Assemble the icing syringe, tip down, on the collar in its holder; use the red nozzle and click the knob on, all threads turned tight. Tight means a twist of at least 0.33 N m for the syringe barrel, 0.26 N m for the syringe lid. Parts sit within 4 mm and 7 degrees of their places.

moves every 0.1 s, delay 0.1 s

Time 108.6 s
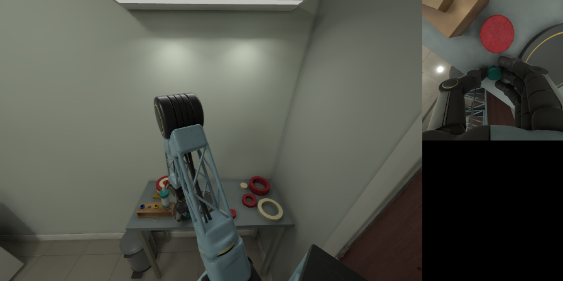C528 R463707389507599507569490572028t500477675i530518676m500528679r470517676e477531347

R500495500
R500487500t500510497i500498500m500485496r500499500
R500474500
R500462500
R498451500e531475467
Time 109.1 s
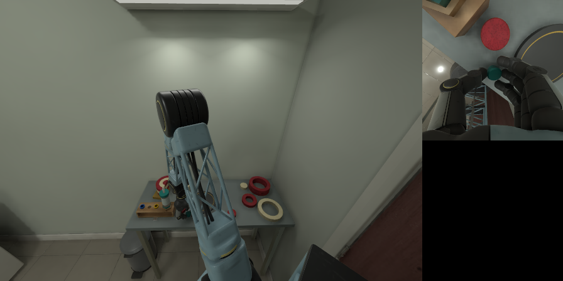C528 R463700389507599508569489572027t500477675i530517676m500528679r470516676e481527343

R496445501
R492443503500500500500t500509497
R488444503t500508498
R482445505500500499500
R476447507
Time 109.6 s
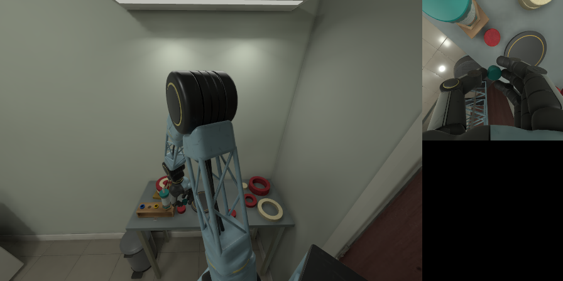C528 R459671390507599508569489572028t500477675i530516676m500528679r470516676e494516323

R470451508i500501500
R466455510500500499500t500508498i500501501m500488497
R461461512t500507498r500501501
R457468512i500501501
R459478511t500506498i500501500m500489497r500501500
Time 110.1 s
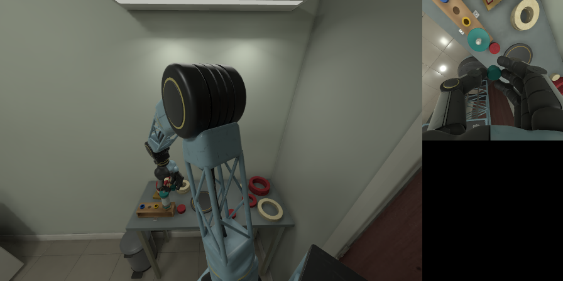C528 R444649394508599509569488572028t500477676i530517677m500528679r470516676e496513314

R465485510t500505498r500501500
R476491507i500501500m500490497
R485495505501500500500t500505498m500489497
R493498502t500506498m500488497
Rt500507498m500487497
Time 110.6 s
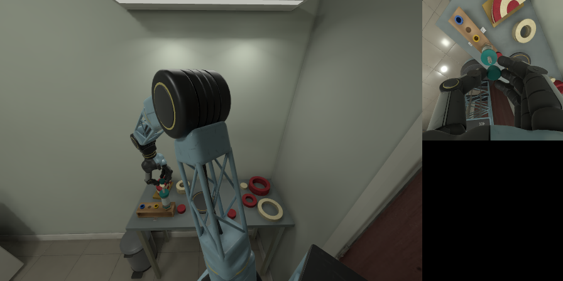C528 R428642399509599509569487572028t500476676i530518677m500527679r470517677e490515318

Rt500508498i500499500r500499500
R501500500
Rm500487496
Rm500489497
Rt500507498i500501500r500501500
Rt500506498m500490497
Rt500505498
Rr500501500
R500501500m500488496
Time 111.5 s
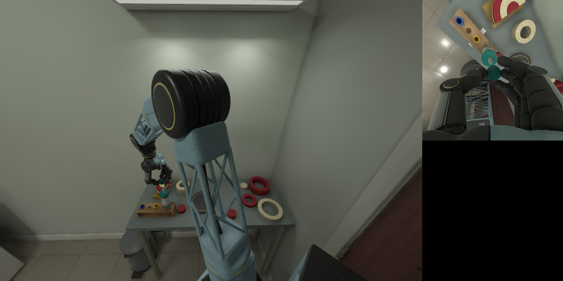C528 R428642399509599509569487572028t500476676i530518677m500527679r470517677e490515318

R500506500t500507498
R499512500t500509498i500499500r500499500
R499518501t500510497m500488497r500498500
R499520501
R500517501m500489497
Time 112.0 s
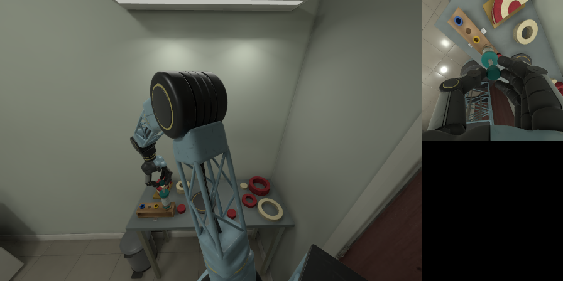C528 R428646399509599509569487572028t500476676i530518677m500527679r470517677e489516320

R500512500t500508498e498503508
R500508500500500500500t500507498i500501500m500489497r500501500
R501507500t500506498m500490497
Rt500505498r500502500
hold
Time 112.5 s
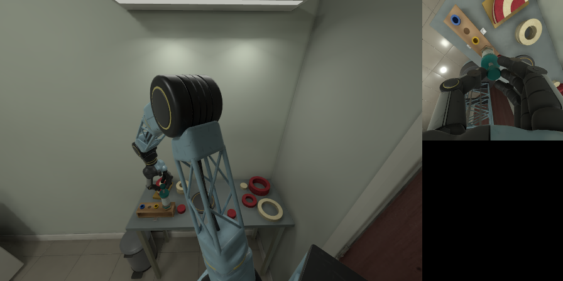C528 R428653399509599509569487572028t500476676i530518677m500527679r470516677e487517324

Rm500489497
Rt500508498m500488497r500499500
Rt500507498i500499500m500491498r500499500
Rt500502499i500499500m500497499
Rt500499500i500501500m500501500r500501500
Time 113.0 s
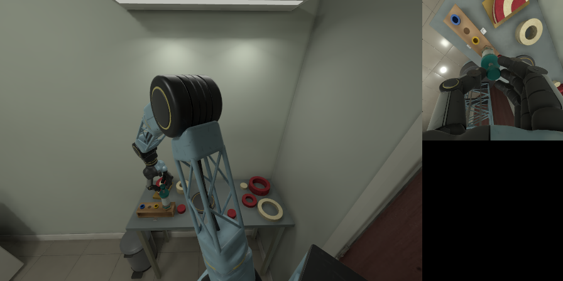C528 R428653399509599509569487572028t500475676i530518677m500527679r470517677e487517324

R500499500r500502500
Rt500499500i500502500m500501500
Rt500499500i500502500r500502500
Rt500496500i500504500m500503500r500504500
R500495500499500501500t500493500i500508501m500506500r500510501
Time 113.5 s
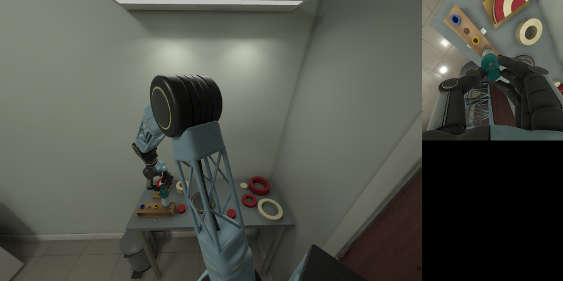C528 R428653399509599509569487572032t500474676i530520677m500529679r470519677e487517324

R501490501498500502500t500503500i500501501m500495499r500501501
R502487501498500502500t500506500i500497501m500490499r500497501
R503489502498500502500t500509500i500496501m500486499r500496501
R501492501i500496500m500493499r500495500
Rt500506500i500495500m500494500r500496500
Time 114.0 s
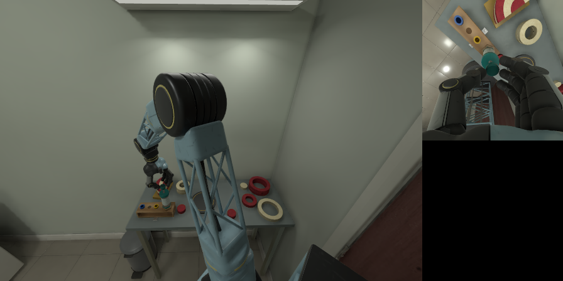C528 R428648399506600507569491572024t500475676i530521678m500523678r470521678e489516323

R500499500t500506498i500496499m500497499r500496499
Rt500515493i500492497m500492497r500492497
Rt500501500i500499500m500499500r500499500
R500501500m500500501
R500502500
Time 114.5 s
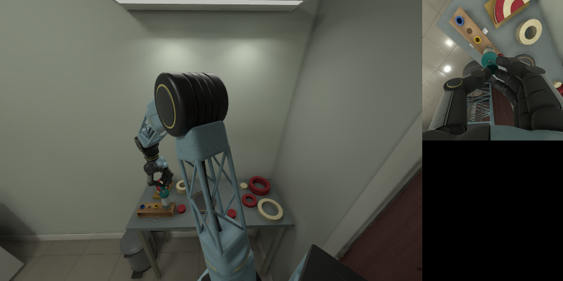C528 R428647399506600506569492572004t500487673i530514676m500515676r470514677e490516322

R500504500
R500505500
R500506500
R500507500
R501509500
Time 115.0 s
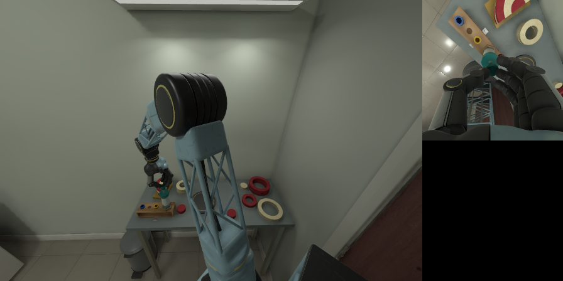C528 R428649399506600506569492572011t500482676i530516678m500517678r470516678e489517323

R500512501t500498501
R501512501
R501514501
R501514501t500496502m500497500
R501514501
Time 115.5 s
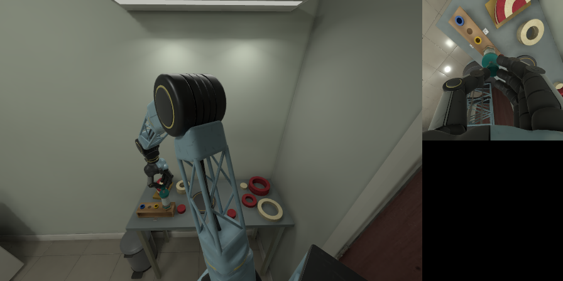C528 R428650400505600506569492572012t500484674i530516678m500519678r470516678e488517324

Rt500495503m500496500
hold
Rm500495499
Rt500494504m500495500
R501509501
R501504501t500490504i500503500m500498499r500504500
R501495501t500486504i500507500m500502499r500507500
R500485501t500481503i500510500m500508499r500510500
R500471500t500479501i500511500m500513500r500511500
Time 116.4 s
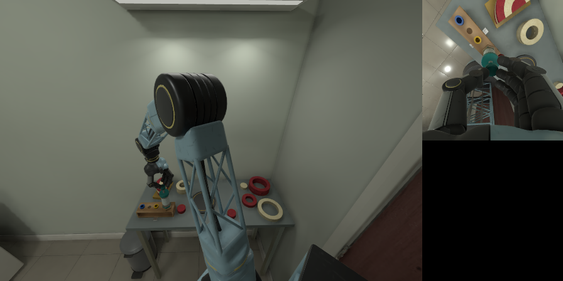C528 R428649399506600506569492572015t500478676i530519678m500517678r470519678e489516323

R500461500t500488498i500512500m500514500r500512500
R500460500i500512500m500513501r500512500
R500466500t500495498i500512500m500512500r500512500
R500477500m500509500
R500485500m500505500
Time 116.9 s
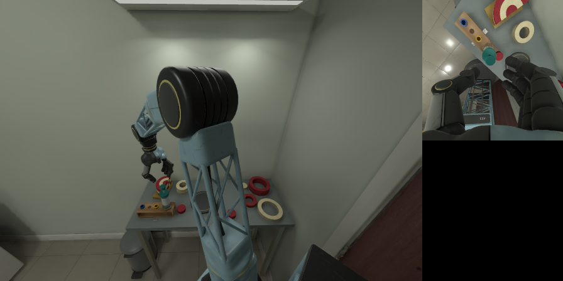C528 R428631400506600506569491572052t500460676i530536678m500535678r470536678e494514316

Rt500499500
R500498500
hold
R500500500
hold
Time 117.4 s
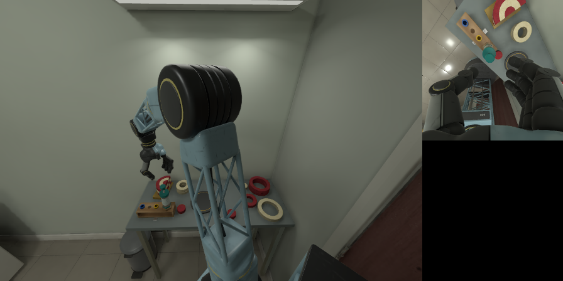C528 R428627399506600506569491572059t500457676i530540678m500540678r470541678e494513315

hold
hold
hold
hold
hold
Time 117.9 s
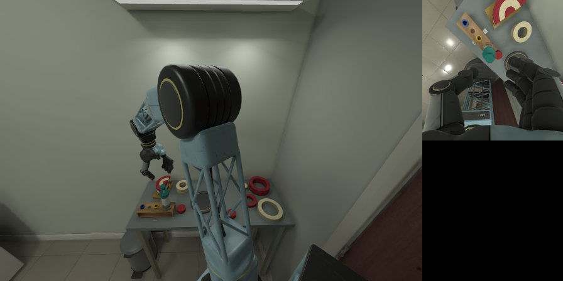C528 R428627399506600506569491572059t500457676i530540678m500540678r470541678e494513315

done
